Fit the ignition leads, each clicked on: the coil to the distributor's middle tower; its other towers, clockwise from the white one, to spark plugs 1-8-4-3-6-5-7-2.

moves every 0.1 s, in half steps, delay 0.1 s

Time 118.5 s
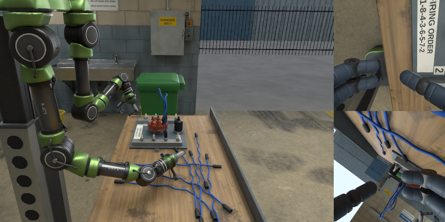C522 R516666512533535588423563503030t500476629i512523631m488523631e407622448 L440655619481598497596518480026t500522629i512479631m488479631e399622549

L520502471499508506500
L535506450497516511500
L545508432497522514500
L554510409496528517500
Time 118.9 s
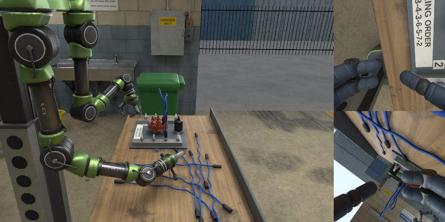C522 R516666512533535588423563503030t500476629i512523631m488523631e407622448 L444656614477597498594522474026t500522629i512479631m488479631e398621549

L560510392494532518500
L560510380497534518500
L554512372498534515500
L543522365501534509500
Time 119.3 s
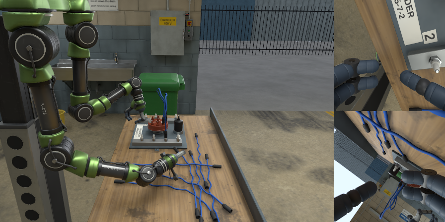C522 R516666512533535588423563503030t500476629i512523631m488523631e407622448 L454658596466594502584531456026t500522629i512479631m488479631e394621549

L531534358502534499500
L509548353504532483500
L490556353503530467500
L466556356499530456500
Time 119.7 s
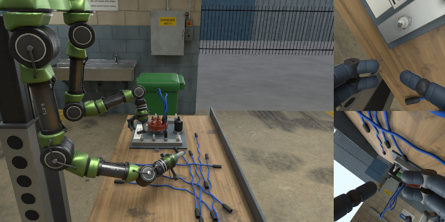C522 R516666512533535588423563503030t500476629i512523631m488523631e407622448 L459664572469594511574532441026t500522629i512479631m488479631e385620551

L452544363493534455500
L449528369482544476500
L457512374473556503500
L474492391469564529500
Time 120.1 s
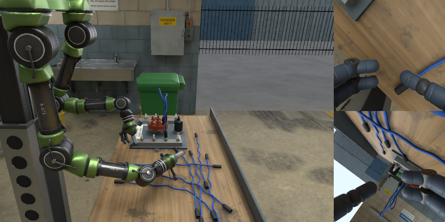C522 R515666512533535588423564503030t500476629i512523631m488523631e407622448 L453671548490599511564515424026t500522629i512479631m488479631e361612559

L489476410471568544500
L500460436476572548500
L504462457481570545500
L501500478485554533500
